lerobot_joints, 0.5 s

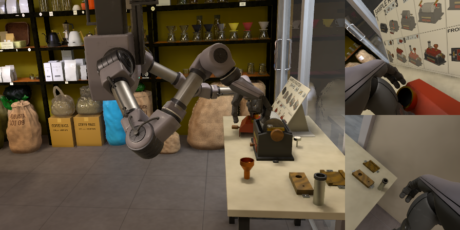R joints 27 49 125 50 -103 27, 490 -409 348, 0 0 -100, 100 0 0, 67, tips 15 6 124, 24 87 125, 5 88 126, -11 40 66, -27 38 59. L joints 51 14 35 -18 -61 50, 683 504 102, 0 0 -100, -60 -80 0, 60, tips 15 -9 125, 24 -84 126, 5 -84 125, -11 -40 66, -27 -38 60. Torso joints 478. Base. Camera 306 -1441 662, -5 96 -27, 100 4 -5
{"right_j1.pos": 27.1, "right_j2.pos": 49.5, "right_j3.pos": 125.2, "right_j4.pos": 50.3, "right_j5.pos": -103.3, "right_j6.pos": 26.6, "right_grip.pos": 69, "right_thumb_x.pos": 15.1, "right_thumb_y.pos": 5.9, "right_thumb_z.pos": 124.4, "right_index_x.pos": 24.2, "right_index_y.pos": 87.4, "right_index_z.pos": 125.3, "right_middle_x.pos": 5.0, "right_middle_y.pos": 87.5, "right_middle_z.pos": 125.7, "right_ring_x.pos": -11.3, "right_ring_y.pos": 39.8, "right_ring_z.pos": 65.8, "right_little_x.pos": -27.1, "right_little_y.pos": 37.7, "right_little_z.pos": 59.2, "left_j1.pos": 50.9, "left_j2.pos": 14.3, "left_j3.pos": 35.3, "left_j4.pos": -18.4, "left_j5.pos": -60.6, "left_j6.pos": 49.6, "left_grip.pos": 62, "left_thumb_x.pos": 14.6, "left_thumb_y.pos": -9.2, "left_thumb_z.pos": 124.8, "left_index_x.pos": 23.8, "left_index_y.pos": -83.7, "left_index_z.pos": 125.7, "left_middle_x.pos": 5.0, "left_middle_y.pos": -84.4, "left_middle_z.pos": 125.4, "left_ring_x.pos": -11.3, "left_ring_y.pos": -40.4, "left_ring_z.pos": 65.7, "left_little_x.pos": -27.0, "left_little_y.pos": -37.6, "left_little_z.pos": 59.7, "t1.pos": 477.6, "forward.pos": 0.0, "left.pos": 0.0, "turn_left.pos": 0.0}

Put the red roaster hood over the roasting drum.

{"right_j1.pos": 27.1, "right_j2.pos": 49.5, "right_j3.pos": 125.2, "right_j4.pos": 50.3, "right_j5.pos": -103.3, "right_j6.pos": 26.6, "right_grip.pos": 69, "right_thumb_x.pos": 15.0, "right_thumb_y.pos": 6.1, "right_thumb_z.pos": 124.4, "right_index_x.pos": 24.1, "right_index_y.pos": 87.8, "right_index_z.pos": 125.3, "right_middle_x.pos": 5.0, "right_middle_y.pos": 88.2, "right_middle_z.pos": 125.6, "right_ring_x.pos": -11.3, "right_ring_y.pos": 39.8, "right_ring_z.pos": 65.9, "right_little_x.pos": -27.4, "right_little_y.pos": 37.7, "right_little_z.pos": 58.7, "left_j1.pos": 51.0, "left_j2.pos": 14.2, "left_j3.pos": 34.2, "left_j4.pos": -18.7, "left_j5.pos": -59.6, "left_j6.pos": 50.0, "left_grip.pos": 61, "left_thumb_x.pos": 14.6, "left_thumb_y.pos": -10.2, "left_thumb_z.pos": 124.8, "left_index_x.pos": 23.8, "left_index_y.pos": -82.7, "left_index_z.pos": 125.7, "left_middle_x.pos": 5.0, "left_middle_y.pos": -82.4, "left_middle_z.pos": 125.4, "left_ring_x.pos": -11.5, "left_ring_y.pos": -40.4, "left_ring_z.pos": 65.8, "left_little_x.pos": -27.3, "left_little_y.pos": -37.5, "left_little_z.pos": 59.8, "t1.pos": 477.6, "forward.pos": 0.0, "left.pos": 0.0, "turn_left.pos": 0.0}
